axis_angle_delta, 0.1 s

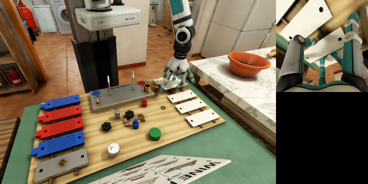R 541 164 49, 0 -1 -100, -97 25 0, 56, tips 0 -36 146, 98 -32 142, 21 30 146, -20 30 146, -100 -33 139. Base. Camera 914 -367 481, -61 48 -63, 60 80 3

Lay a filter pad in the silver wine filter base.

position: -0.8 -2.0 3.2; rotation: 0.02 -0.02 -1.00 13.5; gripper: 4.2; thumb: 0.0 0.7 -0.3; index: 0.2 -0.1 -0.2; middle: -0.3 -0.5 -0.2; ring: 0.3 -0.6 -0.2; little: 0.7 0.2 0.4
base: 0.0 0.0 0.0
